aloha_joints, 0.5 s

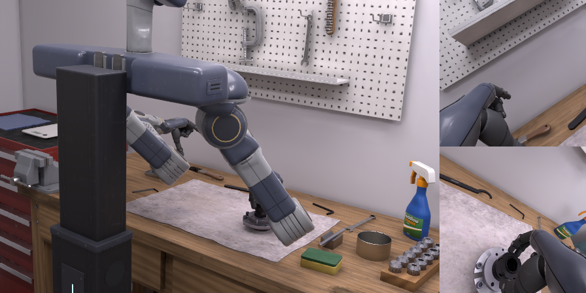R joints 40 37 -83 115 4 -101 67, 439 -116 84, 0 2 -100, 96 -30 0, 49, tips 15 15 125, 24 78 125, 6 78 125, -10 40 66, -21 40 59. L joints -24 46 80 94 26 -79 -70, 601 300 161, 58 -22 -78, -79 10 -61, 69, tips 15 10 123, 15 -104 124, 6 -43 75, -10 -41 67, -21 -39 59. Torso joints 678. Base. Camera -932 -956 677, 78 57 -26, 60 -80 4
[-0.418, 0.803, 1.394, 1.641, 0.462, -1.384, -1.215, 0.71, 0.015, 0.010, 0.123, 0.015, -0.104, 0.124, 0.006, -0.043, 0.075, -0.010, -0.041, 0.067, -0.021, -0.039, 0.059, 0.700, 0.645, -1.454, 2.011, 0.071, -1.769, 1.165, 0.51, 0.015, 0.015, 0.125, 0.024, 0.078, 0.125, 0.006, 0.078, 0.125, -0.010, 0.040, 0.066, -0.021, 0.040, 0.059, 0.678, 0.000, 0.000, 0.000]

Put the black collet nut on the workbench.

[-0.416, 0.803, 1.394, 1.640, 0.464, -1.384, -1.216, 0.72, 0.015, 0.010, 0.123, 0.015, -0.104, 0.125, 0.006, -0.043, 0.074, -0.010, -0.041, 0.067, -0.021, -0.039, 0.059, 0.965, 0.739, -1.590, 2.056, 0.360, -1.427, 0.726, 0.29, 0.019, 0.057, 0.111, 0.022, 0.057, 0.121, 0.006, 0.058, 0.119, -0.010, 0.040, 0.063, -0.021, 0.040, 0.057, 0.679, 0.000, 0.000, 0.000]
